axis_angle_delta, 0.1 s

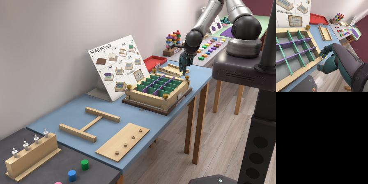R 356 -72 1001, 0 0 -100, 54 -84 0, 33, tips 14 23 124, 24 71 126, 6 71 125, -10 40 66, -21 39 60. Base. Camera -125 1206 1524, 46 -77 -44, -86 -52 1

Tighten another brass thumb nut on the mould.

position: 0.0 3.9 -0.2; rotation: 0.01 -0.01 1.00 27.5; thumb: 0.0 -0.1 0.0; index: 0.0 0.1 0.0; middle: 0.0 0.0 0.0; ring: 0.0 0.0 0.0; little: 0.0 0.0 0.0
base: 0.0 0.0 0.0
